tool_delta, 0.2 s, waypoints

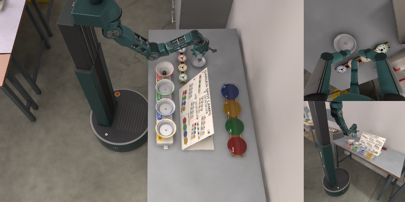R 269 1623 1197, -4 100 -2, -88 -4 -47, 24, tips 0 -20 152, 18 10 152, -18 10 152. Base. Camera 1741, -2 88 47, 100 3 0

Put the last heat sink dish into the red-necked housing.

R481475542505500488501t500500500i500500500m500500500 B500500500
